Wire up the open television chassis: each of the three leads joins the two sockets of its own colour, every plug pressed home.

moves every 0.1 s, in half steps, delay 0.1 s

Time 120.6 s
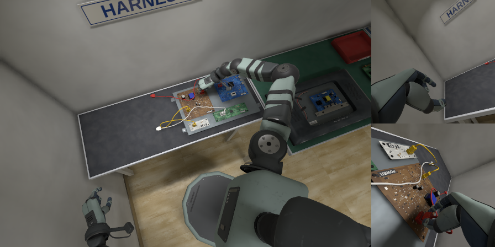C570 R526735388490598515406496467007t512525605i513551606m506537554r492536548e594646351 L432674249497587550563540434021t513484604i513437605m505463562r492466555e469628142

Rt504526489
Rt504526489r500500499
hold
hold
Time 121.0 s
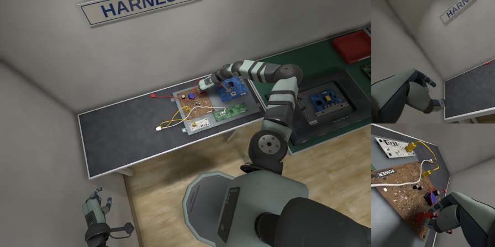C570 R526735387490598518405496470006t511526605i513551606m506537553r492536548e595646351 L432674249497587550563540434021t513484604i513437605m505463562r492466555e469628142

hold
R503502499500504500500
R501502498500508500500
hold
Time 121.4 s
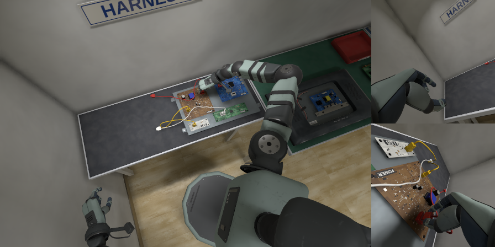C570 R526735387490598518405496470006t511527605i513552606m506537553r492536547e595646351 L432674249497587550563540434021t513484604i513437605m505463562r492466555e469628142

R502502496502502501500
hold
R503500499
hold
